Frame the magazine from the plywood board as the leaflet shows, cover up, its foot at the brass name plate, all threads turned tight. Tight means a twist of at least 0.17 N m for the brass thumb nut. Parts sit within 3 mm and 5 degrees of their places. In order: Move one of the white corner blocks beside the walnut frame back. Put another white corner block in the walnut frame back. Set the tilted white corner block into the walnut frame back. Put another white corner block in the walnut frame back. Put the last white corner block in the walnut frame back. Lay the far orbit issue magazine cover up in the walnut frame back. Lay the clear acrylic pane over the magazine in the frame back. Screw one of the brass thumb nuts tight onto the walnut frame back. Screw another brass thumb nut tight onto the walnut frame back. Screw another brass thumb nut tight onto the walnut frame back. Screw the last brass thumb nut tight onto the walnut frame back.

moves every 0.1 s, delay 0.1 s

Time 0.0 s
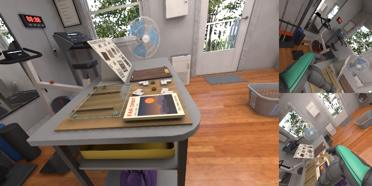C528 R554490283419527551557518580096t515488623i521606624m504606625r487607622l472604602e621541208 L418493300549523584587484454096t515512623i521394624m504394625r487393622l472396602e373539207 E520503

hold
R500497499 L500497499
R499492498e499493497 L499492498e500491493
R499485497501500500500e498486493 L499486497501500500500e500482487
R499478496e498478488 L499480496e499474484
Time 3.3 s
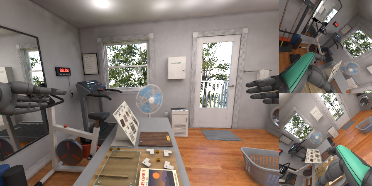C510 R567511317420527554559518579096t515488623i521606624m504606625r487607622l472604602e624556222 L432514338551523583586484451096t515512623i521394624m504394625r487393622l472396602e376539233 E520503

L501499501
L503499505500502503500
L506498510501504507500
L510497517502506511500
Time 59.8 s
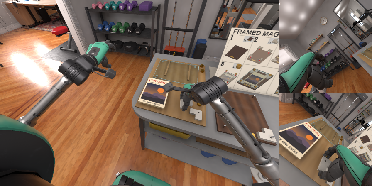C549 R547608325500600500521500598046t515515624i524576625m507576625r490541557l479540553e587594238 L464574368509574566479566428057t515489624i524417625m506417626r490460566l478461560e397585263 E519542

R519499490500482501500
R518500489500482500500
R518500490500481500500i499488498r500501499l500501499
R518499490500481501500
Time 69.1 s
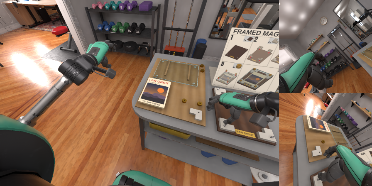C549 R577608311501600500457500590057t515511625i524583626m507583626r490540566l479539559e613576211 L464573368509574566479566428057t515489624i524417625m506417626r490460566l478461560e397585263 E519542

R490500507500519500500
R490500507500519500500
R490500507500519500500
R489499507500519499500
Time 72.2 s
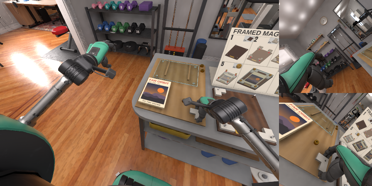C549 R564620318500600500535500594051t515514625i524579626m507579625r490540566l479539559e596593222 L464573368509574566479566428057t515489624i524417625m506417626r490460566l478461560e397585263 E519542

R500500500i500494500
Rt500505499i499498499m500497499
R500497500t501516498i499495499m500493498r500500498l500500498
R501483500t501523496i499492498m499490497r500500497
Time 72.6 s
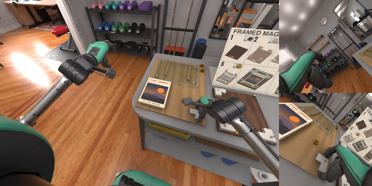C549 R564620318500600500535500594049t515513624i524576626m507577625r490540566l479539559e596593222 L464573368509574566479566428057t515489624i524417625m506417626r490460566l478461560e397585263 E519542

R505468502t501522496i499490498r500500497l501500497
R520468506t501522496i499488498m499489497r500500497
R536477510r500500497l501500498
R548488513499499501500r500500497l500500498e518484498
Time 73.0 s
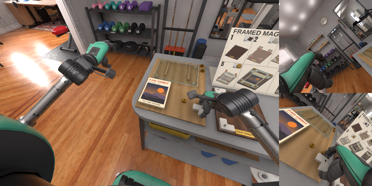C549 R568611319500600500534499594046t515515624i524577625m506577625r490540562l479540556e598591225 L464573368509574566479567428057t515489624i524417625m506417626r490460566l478461560e397585263 E519542

R552494514m500489498r500500497l500500498e518484497
R553498514500499500500
R552499514t502523496r500501497l500501498
R552499515
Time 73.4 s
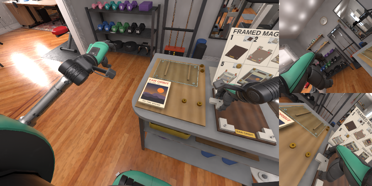C549 R588608325500600499533501594046t515515624i524576625m506576625r491540559l479540554e605585224 L464574368509574566479566428057t515489624i524417625m506417626r490460566l478461560e397585263 E519542

R553499515
R553500514501499500500r499501499l500501499
R552499514
R552499514500499499500
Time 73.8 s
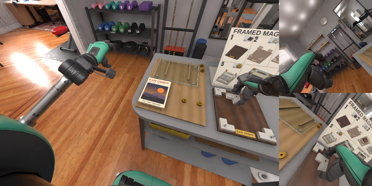C549 R609608331500600499532501595046t515515624i524576625m506576625r490541557l479541552e608580226 L464573368509574566479566428057t515489624i524417625m506417626r490460566l478461560e397584263 E519542

R551499514r500502499l500501499
R549501513
R544502512
R532506509
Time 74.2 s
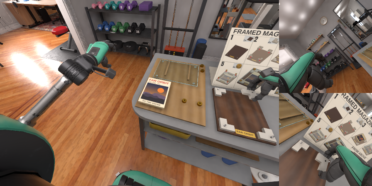C549 R631608337500600499531501595046t515515624i524576625m506576625r490543556l478542551e610575232 L464573368509574566479566428057t515489624i524417625m506417626r490460566l478461560e397584263 E519542

R520509505501499499500
R509508502
hold
hold
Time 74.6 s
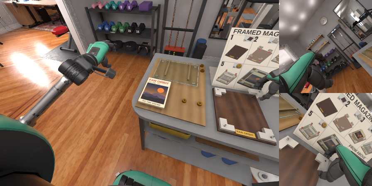C549 R640611339500600499530501595046t515515624i524576625m506576625r490543556l478542551e609573237 L464573368509574566479566428057t515489624i524417625m506417626r490460566l478461560e397585263 E519542

hold
hold
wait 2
R500504501
R500508503
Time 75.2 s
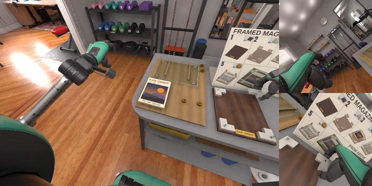C549 R640611340501600500530500595046t515515624i524576625m506576625r490543556l478542551e609573237 L464573368509574566479566428057t515489624i524417625m506417626r490460566l478461560e397585263 E519542

R500509502
R500506501500500499500
R500505500
R500504500
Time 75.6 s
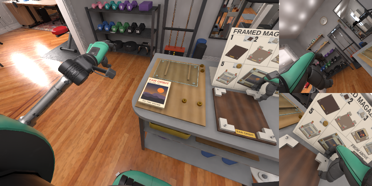C549 R641614340501600499530500595046t515515624i524576625m506576625r490543556l478542551e608574237 L464573368509574566479566428057t515489624i524417625m506417626r490460566l478461560e397585263 E519542

R500503499
hold
hold
hold
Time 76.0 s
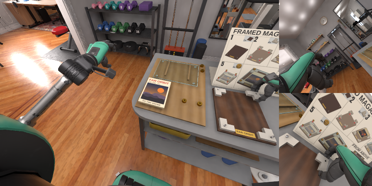C549 R640615340501600500530500595046t515515624i524576625m506576625r490543556l478542551e608574237 L464573368509574566479566428057t515489624i524417625m506417626r490460566l478461560e397585263 E519542

R500501500
R501502500
R500502500
R499500501
R499500500
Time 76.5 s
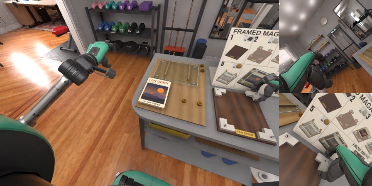C549 R641616340501600499530500595046t515515624i524576625m506576625r490543556l478542551e608575237 L464573368509574566479566428057t515489624i524417625m506417626r490460566l478461560e397585263 E519542

R499500499
R500500499
R501500499
R501501500
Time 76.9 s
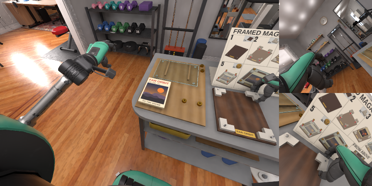C549 R640616340501600499530500595046t515515624i524576625m506576625r490543556l478542551e608575237 L464573368509574566479566428057t515489624i524417625m506417626r490460566l478461560e397585263 E519542

R500503500
hold
hold
hold
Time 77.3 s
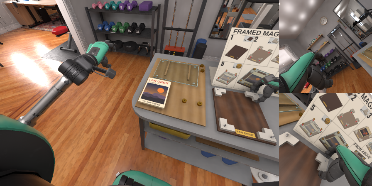C549 R641617340501600499530500595046t515515624i524576625m506576625r490543556l478542551e608575237 L464573368509574566479566428057t515489624i524417625m506417626r490460566l478461560e397585263 E519542

R500503500
R500506500
R499508500
R499506500
R500504500
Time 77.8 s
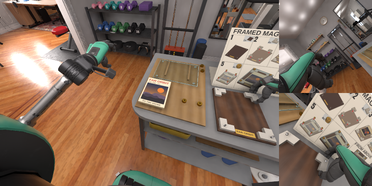C549 R641619340501600499530500595046t515515624i524576625m506576625r490543556l478542551e607575237 L464573368509574566479566428057t515489624i524417625m506417626r490460566l478461560e397585263 E519542

hold
hold
hold
Rt500512499i500495500m500494499
Rt500501500i500501500m500500501
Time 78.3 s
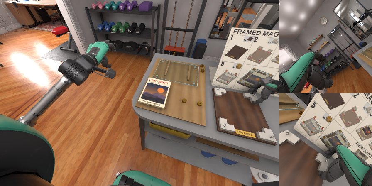C549 R641620340501600500530500595046t515515624i524576625m506576625r490543556l478542551e607576237 L464573368509574566479567428057t515489624i524417625m506417626r490460566l478461560e397585263 E519542

Rt500499500m500501500
Rt500499500i500502500m500502500
Rt500499500i500502500m500503500
Rt500498500i500503500m500503500
Rt500496500i500504500m500506500r500498504l501498502
Rm500506500l500499502
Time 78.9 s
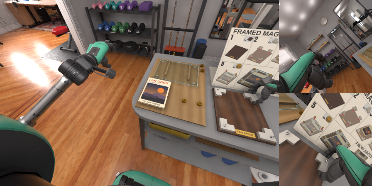C549 R641620340501600500530500595051t515513624i524579625m506579625r490543556l478542551e607576237 L464573368509574566479566428057t515489624i524417625m506417626r490460566l478461560e397585263 E519542

Rt500496500m500504500r500498507l500499504
Rm500501500l500499503
Rm500499500r500500504l501498504
Rt500497500r500500502
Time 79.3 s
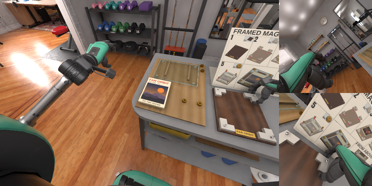C549 R641620340501600499530500595057t515511624i524582625m506584625r490540563l478540555e607576238 L464573368509574566479566428057t515489624i524417625m506417626r490460566l478461560e397585263 E519542

R500501499r500500502l501499503
R500500499l500500502
R500497499r500500501
R500492500l500500501
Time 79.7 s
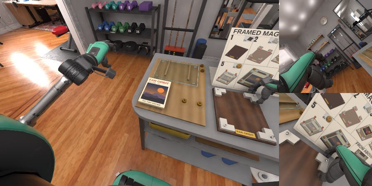C549 R641620340501600499530500595059t515509624i524582625m506583625r490541566l479539559e607576237 L464573368509574566479566428057t515489624i524417625m506417626r490460566l478461560e397585263 E519542

R499482500t500501500 L502502500498500500500
R499471500t500502500 L506505499495501499500
R489467501500501502500 L510509499492502498500
R473472502501501504500 L513512499490503497500
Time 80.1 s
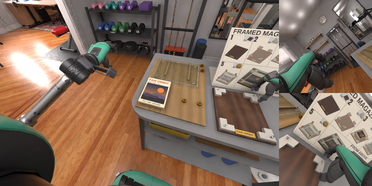C549 R639610340501600500531500595058t515510624i524582625m506583625r490540566l479539559e609574237 L467576367511578561479562425057t515489624i524417625m506417626r490460566l478461560e397584266 E519542

R459483503502500506500 L514513499489503497500
R453493503502500506500 L515513498489504496500
R451498504502501507500e495509496 L515514498489504496500
R450499504503501507500 L515514499488504496500
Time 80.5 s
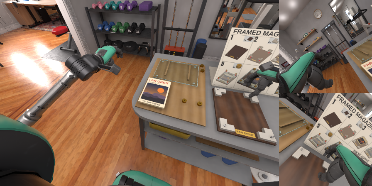C549 R623605341494600502532500595058t515510624i524582625m506583625r490540566l479539559e608576236 L472581366517585550478553418057t515489624i524417625m506417626r490460566l478461560e398583269 E519542

R450500503503500507500 L515513499489503496500
R450501503502500507500 L515513499489503496500
R451500503502500507500 L515514499489504496500
R450500503502501507500 L515513499489504496500
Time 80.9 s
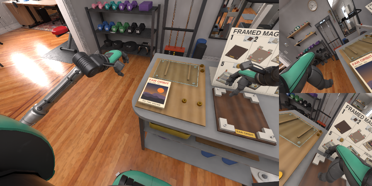C549 R602605343484599506533499595058t515510624i524582625m506583625r490540566l479539559e605580235 L479587366524591535476540411057t515489624i524417625m506417626r490460566l478461560e401583274 E519542

R452500503502501507500 L514513499489503496500
R454500503502500506500 L513512499490503496500
R466499502502500505500 L510509499493503497500
R483500501 L505504500
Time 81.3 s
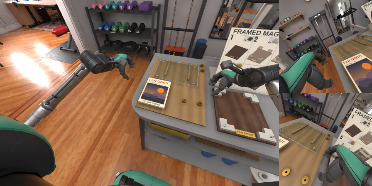C549 R583605344476597510533499594058t515510624i524582625m506583625r490540566l479539559e599585236 L485592365530593520474528408057t515489624i524417625m506417626r490460566l478461560e404584278 E519542

R496500500 L501501500499500500500
hold
hold
R500500500 Lt500501500i500499500m500501499
Lt500506501i498493501m500511496
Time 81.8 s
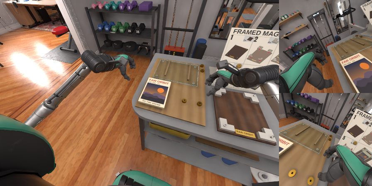C549 R580605345474596510534499594058t515510624i524582625m506583625r490540566l479539559e597586237 L486593365531593518473526407057t515489624i524417625m506417626r490460566l478461560e405584279 E519542

Lt500514501i495485501m499530480
Lt500519499i494483499m500535462
Lt500516498i494486498m501524460
hold
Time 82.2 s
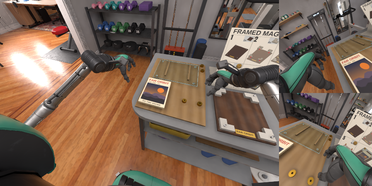C549 R580605345474596510534499594058t515510624i524582625m506583625r490540566l479539559e597587237 L486593365531593518473526407063t515503625i519402626m505448603r490460566l478461560e405584279 E519542

hold
Lm500500495
Lm500500496
Ri500501500m500499500
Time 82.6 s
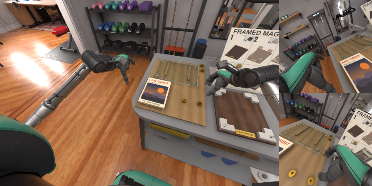C549 R580605345474596510534499594058t515510624i524582625m506583625r490540566l479539559e598587237 L486593365531593518473526407071t515512623i516395624m506457577r490460566l478461560e405584279 E519542

Rt500496501i498506501m499491498
Rt500489501i496514501m499474485
Rt500482499i494518499m499466466
Rt500483498i493515497m501473457
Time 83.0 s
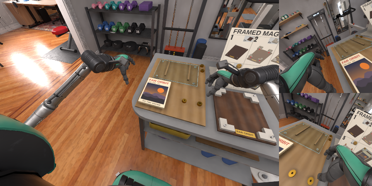C549 R580605345474596510534499594060t515505625i522590626m505570620r490540566l479539559e597587237 L486593365531593518473526407072t515512623i516395624m506457575r490460566l478461560e405584279 E519542

Rt500489498m501488468
Ri498504499
Rm500500495
Rm500500498
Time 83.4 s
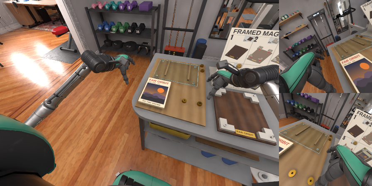C549 R580605345474596510534499594072t515488623i515606624m506544576r490540566l479539559e597587237 L486593365531593518473526407072t515512623i516395624m506457575r490460566l478461560e405584279 E519542

Rt500502501i500498501 L501500499t500493502i500507502
R494500500t500507502i499492502 L502502499498500499500t500488502i500514502
R486501501501500502500t500512501i499489501 L504505500497501498500t500485501i500516501
R479501501501500503500t500512501i500488501 L506507500495502498500t500489500i500511500
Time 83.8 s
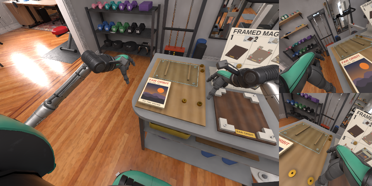C549 R579605345474596510534499594064t515493624i515600625m506544574r490540566l479539559e597587237 L486594364532593516474525407057t515503625i516406626m506457575r490460566l478461560e406585279 E519542

R475501502501500503500t500509500i500489500 L507508500495502498500t499491499i499510499
R473501502501500503500t500509499i500488500 L508510500494502498500t499490500i499512500
R473502502502501504500t500510500i500489500 L509511499494502497500t500488500i500505500
R473502501502501504500t500510500i500490500 L509511499493502497500t500496500i500505500
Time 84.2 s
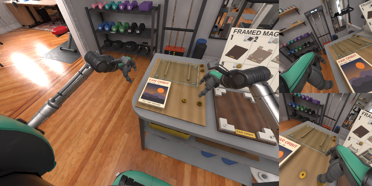C549 R570606345470595512534499594045t515505625i515586626m506544574r490540566l479539559e594589238 L489597364534593509472520406039t515491624i515419625m506457575r490460566l478461560e407585281 E519542

R472502501501500504500t500509500i500495500 L509510499493502497500t500498500
R472501502501500503500t500502500i500497500 L509510500494502497500t500498500
R472502502501500503500t500502500 L509511500494502497500i500503500
R472502502502500504500i500495500 L508511499494502497500t501486498i501515498m500500497r500499498l501499498
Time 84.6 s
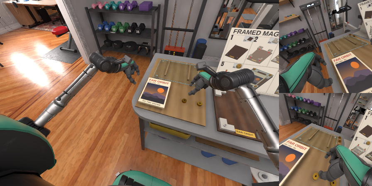C549 R558606346465593514534499594030t515515625i515577626m506544574r490540566l479539559e589592239 L493601364538592499470512406030t515485625i515424625m506457575r490460566l478461560e411587282 E519542

R473502501502500504500t501512498i501486498m500500498r500500498l500501498 L508509499494502498500t500498500i500502500m500500499r500499500l501500500
R476502501501501503500t500502500i500499500m500500501r500499500l500501500 L507508500495501498500t500502500i500495500m500500501r500500501
R478502501501501503500i500505500m500500501r500500501l500500501 L506508500496501498500l500500501
R481502501501500503500 L505508499497501498500
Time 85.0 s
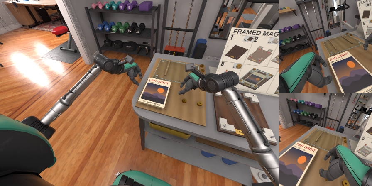C549 R547607347461591516535499594019t515522624i515569625m506543573r490540565l479540558e584594240 L497606363541591491467505406023t515480624i515428625m506457574r490459566l479461559e414588284 E519542

R484503501t500498500 L504507499497501499500
R489505501501500501500 L503507500498501499500
R493506500 L502507500
R497505500500500501500
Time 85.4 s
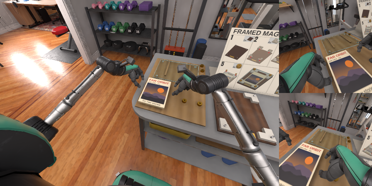C549 R540609348458589517535498594027t515517625i515576625m506543574r490540566l478539560e580596240 L498609363543589486466502406027t515482624i515424625m506457575r490460566l479461560e415589284 E519542

hold
hold
L500500500
hold
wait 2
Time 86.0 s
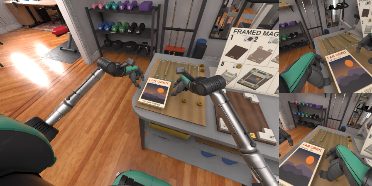C549 R540610348458589517535499594027t515517624i515576625m506543574r490540566l478539560e580596240 L499610363543589486466502406027t515482624i515424625m506457575r490460566l479461560e415589284 E519542

R496507499 L499507501499499500500
R493513498501500499500 L499514501498499501500
R494516499 L500518500
R496514500501500500500 L501515499
R497513500 L502512499
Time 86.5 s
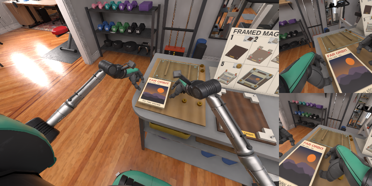C549 R538614347458589518535498594027t515517624i515576625m506543574r490540566l478539560e579597239 L498615363542589485467500406027t515482624i515424625m506457575r490460566l479461560e416590283 E519542

R497510500 L503509499
R497505501 L503506499
R497502502e501498502 L503503499
R497500502 L503500499
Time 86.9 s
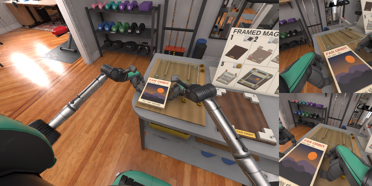C549 R537618348458589518535498594027t515517624i515576625m506543574r490540566l478539560e577598238 L499619362542589485467500406027t515482624i515424625m506457575r490460566l479461560e417591282 E519542

R497499501 L503499499
R497500500 L503499498
R497500501 L503499498
L503500499
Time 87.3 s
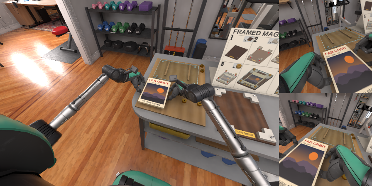C549 R536618348458589518535498594028t514517624i515576625m506543574r490540566l478539560e577598239 L500619362542589485467500406027t514482624i515424625m506457575r490460566l479461560e417591282 E519542

Rt502500500 Lt502501500
R498500500 Li500500501
Rt503500500
Lt503500501i501500501
R498499500 L502499499
R497497500t504500500 L502498498t504500500
R497494500 L503495498
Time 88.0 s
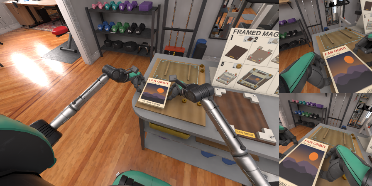C549 R536618348458589518535498593028t514517624i515576625m506543574r490540566l478539560e577598239 L501619362542589485467500406027t513483625i515424626m506457575r490460566l479461560e418591282 E519542

R497491500i501501501 L502492499i501500500
R497488500 L502488499t505501500
R497485500 L502485498
R497482500t505500501i501500500 L503483498t505501501
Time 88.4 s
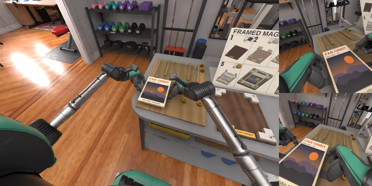C549 R536616348458589518536498593028t514518624i515577626m506543574r490540566l478539560e577597240 L501616362542589485467500406027t514483624i515424626m506457575r490460566l479461560e417591283 E519542

R497482500t505499501 L503482498
R497484500 L503485499i501500500
R497487501 L503488499i501499499
Rt506499500 Lt506500500
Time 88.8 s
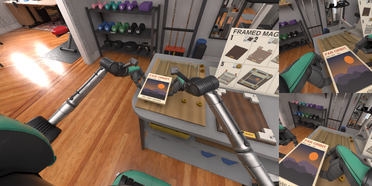C549 R536609348459589518536498593028t514518625i515577626m506543574r490540566l478539560e578596242 L501610362542589485467500406028t514483625i515424626m506457575r490460566l479461560e417589285 E519542

Ri501499500
L502499498
R497498500
Rt506500500 Lt507500500
Li501500501
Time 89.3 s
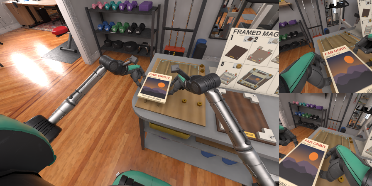C549 R536608348459589518535498593028t514517624i515576626m506543574r490540566l478539560e578596242 L501608362542589485467500406028t514483624i515424625m506457575r490460566l479461560e417589285 E519542

Rt507500500
hold
B502501497
Lt507500500 B503503495
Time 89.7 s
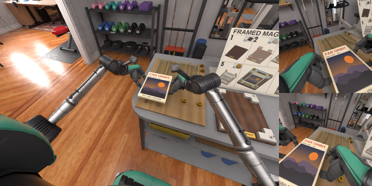C549 R536608348458589518535498594028t515517624i515576626m506543574r490540566l478539560e578596242 L501608362542589485467500406028t514483624i515424625m506457575r490460566l479461560e417589285 E519542

B504504492
R496500501 Lt508500500 B505505491
B506505488
Lt508500501 B507506487
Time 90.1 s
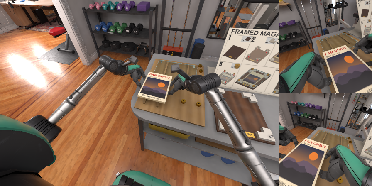C549 R536608348459589518535498594028t515517624i515576626m506543574r490540566l478539560e578596242 L501608362542589485467500406028t514483624i515424625m506457575r490460566l479461560e417589285 E519542

B507507486
Rt507500501 B508508486
B508507485
Ri501500500 B508507485
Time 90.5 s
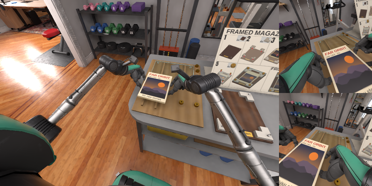C549 R536608348458589518535498594028t515517624i515576626m506543574r490540566l478539560e578596242 L501608362542590485467500406028t514483625i515424625m506457575r490460566l479461560e417589285 E519542

B508507485
B508507485
Rt508499500 B507506487
B506506488
